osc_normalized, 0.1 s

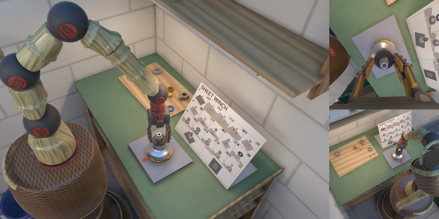R 459 -105 134, 0 0 -100, 95 -33 0, 63. Base. Camera 128 -778 1104, 33 61 -72, 88 -47 0

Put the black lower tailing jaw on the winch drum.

[0.000, 0.000, 0.000, 0.000, 0.000, 0.000, -0.19, 0.000, 0.000, 0.000]
